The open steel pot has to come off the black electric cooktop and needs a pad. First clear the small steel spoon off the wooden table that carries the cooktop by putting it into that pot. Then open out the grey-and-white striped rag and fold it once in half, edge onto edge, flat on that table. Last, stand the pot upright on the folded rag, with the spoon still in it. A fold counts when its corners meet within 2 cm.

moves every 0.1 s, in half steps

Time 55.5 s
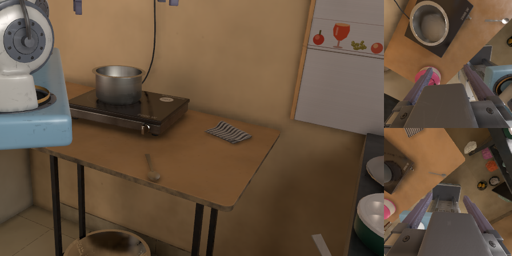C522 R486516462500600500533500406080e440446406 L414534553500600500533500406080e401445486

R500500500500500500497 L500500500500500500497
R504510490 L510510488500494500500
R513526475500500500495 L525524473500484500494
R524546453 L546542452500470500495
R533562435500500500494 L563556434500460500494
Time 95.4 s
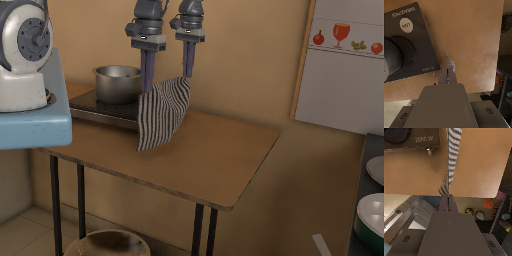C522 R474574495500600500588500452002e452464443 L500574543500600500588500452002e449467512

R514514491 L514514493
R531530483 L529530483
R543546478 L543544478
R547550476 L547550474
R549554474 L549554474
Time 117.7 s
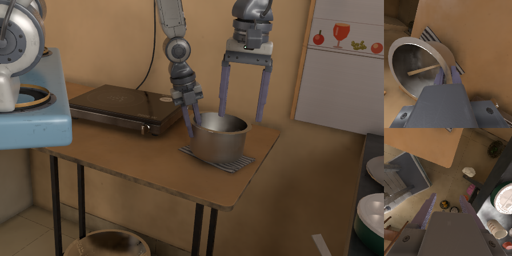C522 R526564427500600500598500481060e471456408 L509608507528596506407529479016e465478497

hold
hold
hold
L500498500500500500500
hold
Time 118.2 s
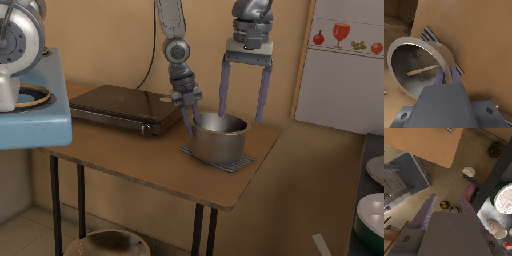C522 R526564427500600500598500481060e471456408 L509608507528596506407529479016e465478497

hold
hold
L502498500500500498524
hold
L500500500
hold
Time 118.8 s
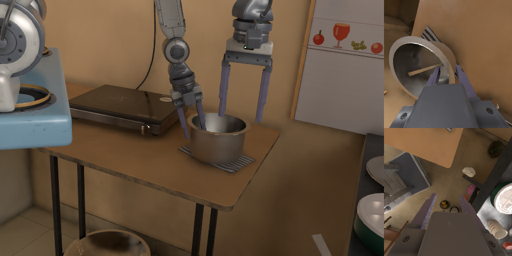C522 R526564427500600500598500481060e471456408 L509608507529595506407530479040e465478497

hold
hold
hold
L492480500500500504500
L484458497
L480432497500500504500
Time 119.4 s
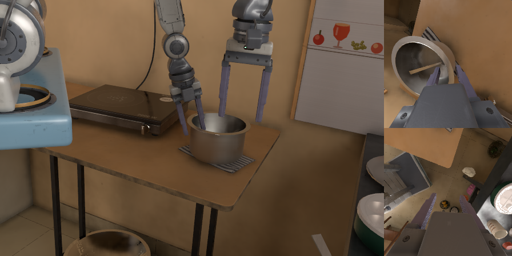C522 R526564427500600500598500481060e471456408 L507604507528596506407528478040e464476497

L478418495500500506509
L484404495495500516500
L490396498493500526509
L496394498491500534500
L498398500493500534503
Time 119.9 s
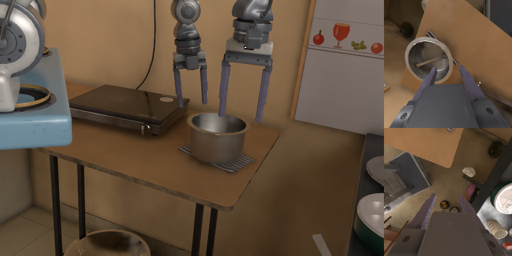C522 R526564427500600500598500481060e471456408 L505582506513599503403513478060e452463494

L496416500493500530500
L496436500495500522500
L496464500
hold
L500496500500500502500
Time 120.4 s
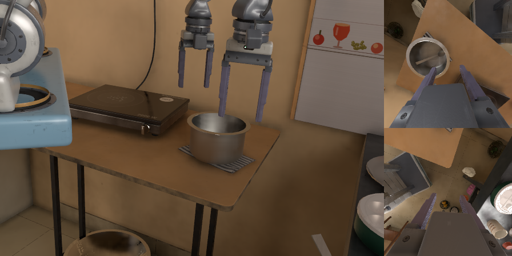C522 R526564427500600500598500481060e471456408 L504572506501600500403501478060e449461493

hold
hold
hold
hold
hold
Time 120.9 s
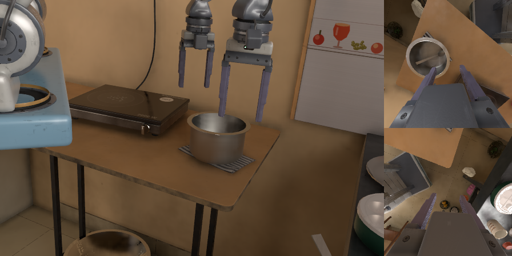C522 R526564427500600500598500481060e471456408 L505572506500600500403500478060e449461493

hold
hold
hold
hold
hold
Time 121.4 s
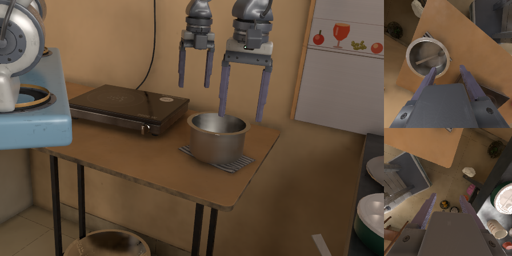C522 R526564427500600500598500481060e471456408 L505572506500600500403500478060e449461493

done
